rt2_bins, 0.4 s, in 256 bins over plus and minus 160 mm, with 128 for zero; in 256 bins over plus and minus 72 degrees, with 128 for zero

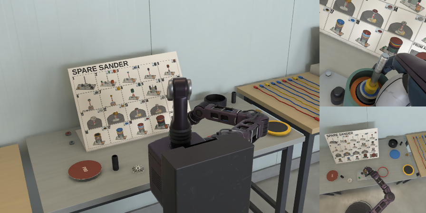R 561 -245 92, 1 41 -91, 100 -1 1, 65, tips 14 2 105, 21 80 105, 6 80 105, -9 36 47, -18 35 43. Base. Camera -821 446 952, 83 -37 -42, -42 -91 -4

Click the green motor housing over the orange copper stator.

0 128 128 133 128 128 128 96 128 128 128 128 128 128 128 128 128 128 128 128 128 128 128 128 128 128
